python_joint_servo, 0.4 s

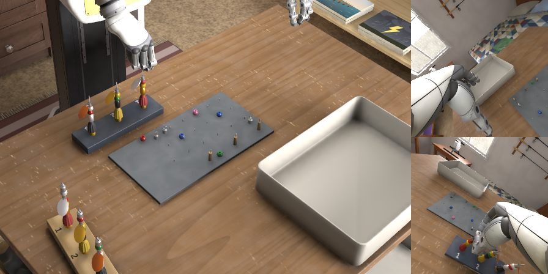R joints 107 76 -84 123 -98 65 -110, 519 -150 154, 2 8 -100, 99 14 3, 2, tips 18 38 122, 19 64 124, 7 47 74, -11 45 65. L joints 99 54 -56 100 77 -98 65, 678 135 323, 0 0 -100, -100 0 0, 104, tips 9 10 133, 25 -112 135, 6 -113 135, -11 -113 131. Torso joints 570. Camera 1686 -809 1203, -58 43 -69, 56 83 5
right.servo_j([1.871, 1.329, -1.466, 2.155, -1.717, 1.140, -1.926])
right.gripper.move(0.002)
right.move_thumb(0.018, 0.038, 0.122)
right.move_index(0.019, 0.064, 0.124)
right.move_middle(0.007, 0.047, 0.074)
right.move_ring(-0.011, 0.045, 0.065)
left.servo_j([1.730, 0.939, -0.969, 1.746, 1.345, -1.703, 1.139])
left.gripper.move(0.104)
left.move_thumb(0.009, 0.010, 0.133)
left.move_index(0.025, -0.112, 0.135)
left.move_middle(0.006, -0.113, 0.135)
left.move_ring(-0.011, -0.113, 0.131)
torso.move(0.570)

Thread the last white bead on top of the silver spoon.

right.servo_j([1.863, 1.330, -1.468, 2.159, -1.728, 1.135, -1.921])
right.gripper.move(0.000)
right.move_thumb(0.017, 0.041, 0.121)
right.move_index(0.019, 0.061, 0.123)
